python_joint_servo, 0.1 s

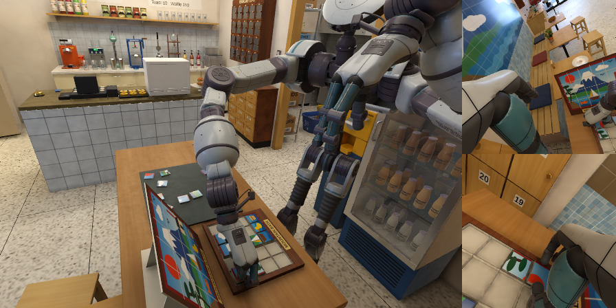R joints 99 9 -120 70 -64 25 153, 738 169 23, -1 -1 -100, 30 95 -1, 23, tips 24 28 134, 25 86 135, 9 55 79. L joints 85 55 -38 114 65 -103 42, 648 304 505, 0 0 -100, -100 0 0, 119, tips 22 14 152, 30 -130 154, 6 -130 154. Torso joints 544. Base. Camera 1091 474 666, -60 -65 -47, -75 66 5
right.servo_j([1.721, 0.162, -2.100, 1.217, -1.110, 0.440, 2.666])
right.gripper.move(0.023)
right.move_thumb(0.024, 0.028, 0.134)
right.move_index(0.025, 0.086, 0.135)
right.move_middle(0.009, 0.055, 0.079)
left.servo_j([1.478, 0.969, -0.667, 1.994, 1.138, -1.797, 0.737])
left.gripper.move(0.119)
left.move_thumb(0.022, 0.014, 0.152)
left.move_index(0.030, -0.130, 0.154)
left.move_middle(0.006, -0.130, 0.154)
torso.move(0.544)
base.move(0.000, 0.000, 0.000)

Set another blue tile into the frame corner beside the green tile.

right.servo_j([1.716, 0.160, -2.100, 1.211, -1.111, 0.438, 2.662])
right.gripper.move(0.007)
right.move_thumb(0.025, 0.041, 0.130)
right.move_index(0.027, 0.074, 0.131)
